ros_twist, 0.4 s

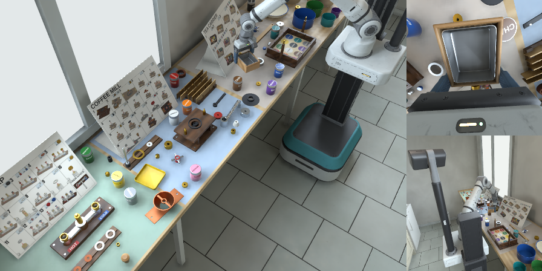R 455 -468 125, 0 -1 -100, 92 -40 0, 89. Base. Camera 1830 284 1410, -50 -37 -78, -60 80 0

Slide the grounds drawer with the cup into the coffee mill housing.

twist: {linear: {x: 0.026, y: 0.017, z: 0.018}, angular: {x: 0.01, y: 0.00, z: -0.71}}
gripper: {position: 0.079}
cmd_vel: {linear: {x: 0.000, y: 0.000}, angular: {z: 0.000}}
